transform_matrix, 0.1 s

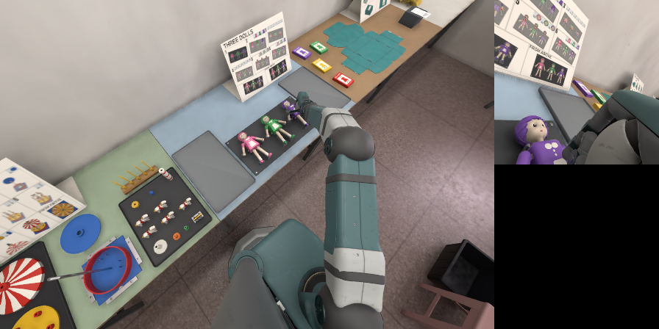R 580 597 872, 18 29 -94, 70 64 33, 0, tips 21 44 81, 17 47 124, 6 44 75. Base. Head 53 66. Camera -24 221 1601, 24 33 -91, 80 -60 0
matrix: -0.693 0.699 0.177 0.580 0.715 0.635 0.291 0.597 0.092 0.328 -0.940 0.872; gripper: 0.000; thumb: 0.021 0.044 0.081; index: 0.017 0.047 0.124; middle: 0.006 0.044 0.075
base: 0.000 0.000 0.000
head: 0.930 1.151

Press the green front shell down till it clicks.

matrix: -0.692 0.699 0.177 0.580 0.716 0.635 0.290 0.597 0.091 0.328 -0.940 0.907; thumb: 0.021 0.045 0.081
base: 0.000 0.000 -0.001
head: 0.929 1.150
